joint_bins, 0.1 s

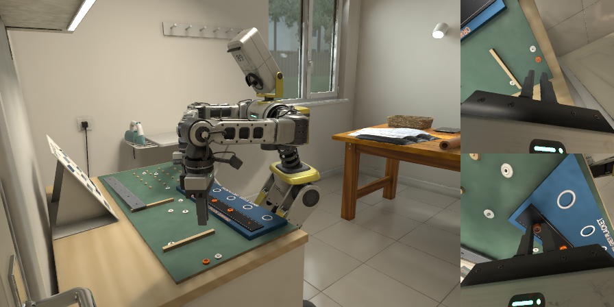R joints 93 0 -99 79 -85 75 -3, 430 96 856, 2 12 -99, -99 16 0, 17. L joints 100 71 -95 56 90 -96 -34, 435 590 931, 0 0 -100, 32 95 0, 14. Torso joints 337. Base. Camera 503 1207 1245, -22 -94 -25, -97 23 -4

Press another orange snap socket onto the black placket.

127 128 127 128 127 127 128 0 128 128 128 128 128 128 128 32 128 128 128 128
